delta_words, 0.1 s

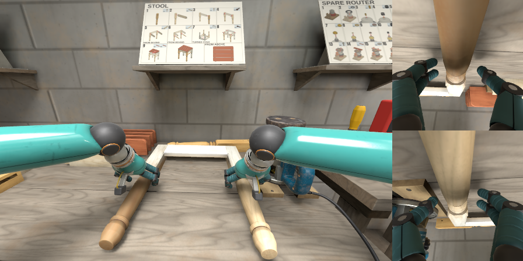R 156 314 396, 4 84 54, -100 1 6, 72, tips 0 -45 145, 12 44 147, -12 44 147. L -186 315 412, 2 85 53, -100 0 4, 72, tips 0 45 145, 12 -44 146, -12 -44 146. Base. Head -1 19. Camera 1040, 0 32 95, 100 0 0

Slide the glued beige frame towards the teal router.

R down 11 open 1t500500501i500500500m500500500 L right 1 down 11 tipaway 0 open 1t500500500i500500499m500500500 B500500500
